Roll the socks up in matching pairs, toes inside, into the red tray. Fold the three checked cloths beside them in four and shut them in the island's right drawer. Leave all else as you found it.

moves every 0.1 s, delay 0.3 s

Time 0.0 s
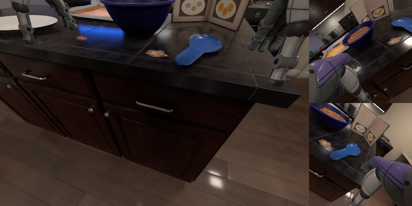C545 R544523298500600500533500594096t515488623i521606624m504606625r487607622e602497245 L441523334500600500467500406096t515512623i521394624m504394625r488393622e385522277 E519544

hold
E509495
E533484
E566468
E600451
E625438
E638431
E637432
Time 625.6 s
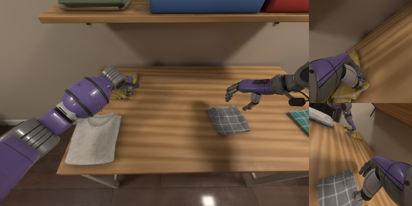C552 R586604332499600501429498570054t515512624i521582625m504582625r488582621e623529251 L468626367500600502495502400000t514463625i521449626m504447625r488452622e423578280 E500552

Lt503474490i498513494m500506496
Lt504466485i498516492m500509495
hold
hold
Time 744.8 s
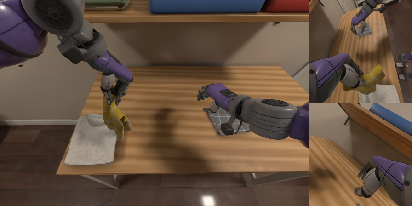C552 R545595325490593536474463589030t515524624i521569625m504569625r488570622e621536255 L470568308467593481419462455000t516461625i522448626m502452625r488453622e397528282 E500552

hold
hold
hold
B493502500
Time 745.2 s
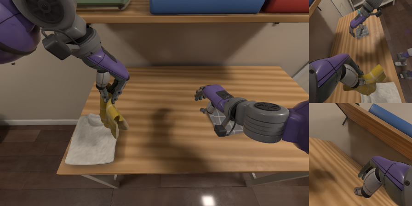C552 R544596325490593536476463590030t515524624i521569625m504569625r488570622e621536256 L469568308467593482418463457000t516461625i522447626m502452625r488453622e397528281 E500552

B481506500
B466511500
B454515500
B445518500
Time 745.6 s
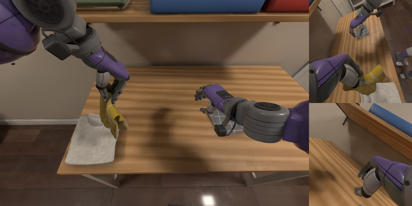C552 R544596324490593535476463590030t515524624i521569625m504569625r488570622e620536254 L469568308467593482418462457000t516461625i522447626m502452625r488453622e396528280 E500552

B443519500
L500500500 B445519500
B449517500
B459514500
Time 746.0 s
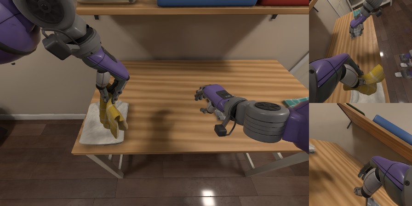C552 R544596325490593536476463590030t515524624i521569625m504569625r488570622e621536256 L469568308467593482418463457000t516461625i522447626m502452625r488453622e397528282 E500552

B471510500
R501501503500500500500 B486505500
B497501502
B501499504
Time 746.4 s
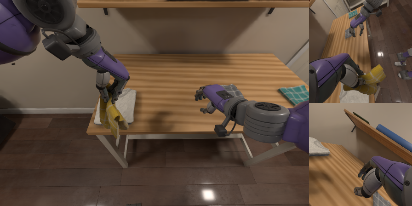C552 R544595325490593536476462589030t515524624i521569625m504569625r488570622e621536257 L469568308467593483418463456000t516461625i522447626m502452625r488453622e397528282 E500551

B501499508
B500500512
B499500516
B499500520
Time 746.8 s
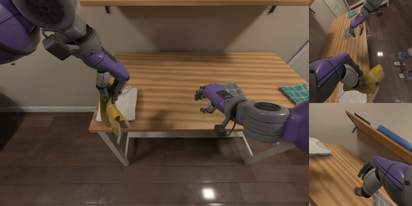C552 R544596325490593536476463590030t515524624i521569625m504569625r488570622e621536255 L469568308467593482418462457000t516461625i522447626m502452625r488453622e397528281 E500552

B500500524
B500501527
B500500530
B500500535
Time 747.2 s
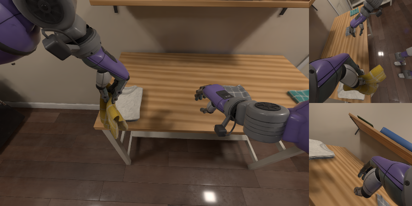C552 R544596325490593536476462590030t515524624i521569625m504569625r488570622e621536256 L469568308467593482418462456000t516461625i522447626m502452625r488453622e397528281 E500552

B500500538
B500500541
B500500545
B500500550
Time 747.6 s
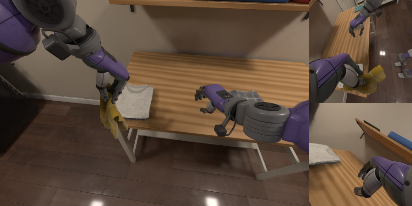C552 R544596325490593536476462590030t515524624i521569625m504569625r488570622e621536256 L469568308467593482418463456000t516461625i522448626m502452625r488453622e397528281 E500552

B500500552
B500500555
B500500558
B500500562
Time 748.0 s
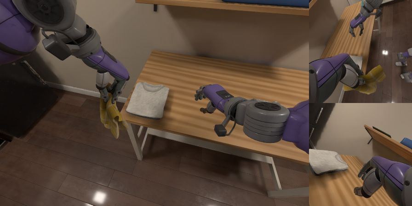C552 R544596325490593536476463590030t515524624i521569625m504569625r488570622e621536256 L469568308467593482418463457000t516461625i522448626m502452625r488453622e397528281 E500552

B500500565
B500500568
B500500568
B500500571
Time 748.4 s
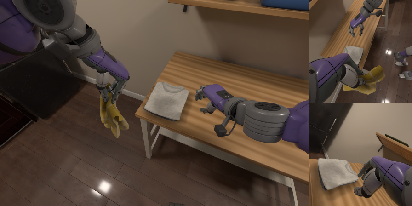C552 R544596325490593536476463590030t515524624i521569625m504569625r488570622e621536256 L469568308467593482418463457000t516461625i522448626m502452625r488453622e397528281 E500552

B500500573
B500500577
B500500579
B500500582
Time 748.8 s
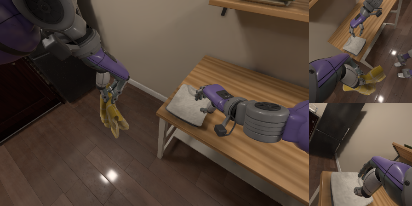C552 R544596325490593536476463590030t515524624i521569625m504569625r488570622e621536256 L469568308467593482418463457000t516461625i522448626m502452625r488453622e397528281 E500552

B500500583
B500500584
B500500586
B500500587
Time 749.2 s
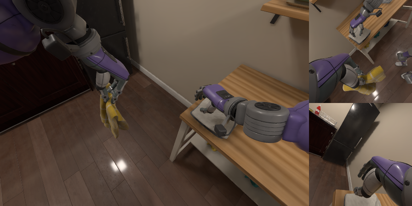C552 R544596325490593536476463590030t515524624i521569625m504569625r488570622e621536256 L469568308467593482418463457000t516461625i522448626m502452625r488453622e397528281 E500552

B500500590
B500500590
B500500591
B500500592
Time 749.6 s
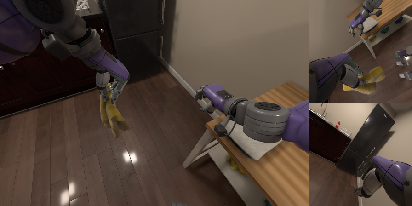C552 R544596325490593536476463590030t515524624i521569625m504569625r488570622e621536256 L469568308467593482418463457000t515461625i522448626m502452625r488453622e397528281 E500552

B500500591
B500500593
B500500593
B500500592
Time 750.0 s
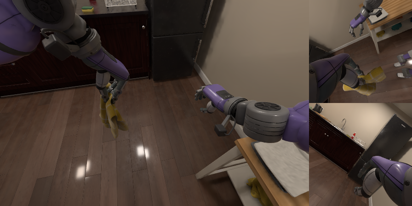C552 R544596325490593536476463590030t515524624i521569625m504569625r488570622e621536256 L469568308467593482418463457000t515461625i522448626m502452625r488453622e397528281 E500552

B500500592
B500500589
B500500589
B500500590
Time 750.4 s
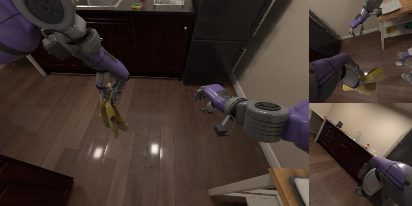C552 R544596325490593536476463590030t515524624i521569625m504569625r488570622e621536256 L469568308467593482418463457000t515461625i522448626m502452625r488453622e397528281 E500552

B500500591
B500500588
B500500587
B500500584
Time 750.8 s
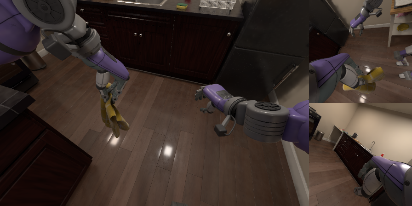C552 R544596325490593536476463590030t515524624i521569625m504569625r488570622e621536256 L469568308467593482418463457000t515461625i522448626m502452625r488453622e397528281 E500552

B500500585
B500500583
B500500582
B500500580
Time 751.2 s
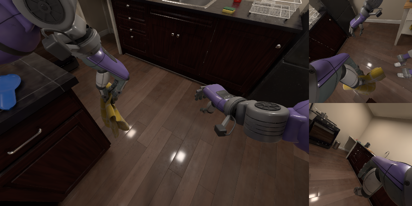C552 R544596325490593536476463590030t515524624i521569625m504569625r488570622e621536256 L469568308467593482418463457000t515461625i522448626m502452625r488453622e397528281 E500552

B500500576
B500500574
B500500572
B500500569
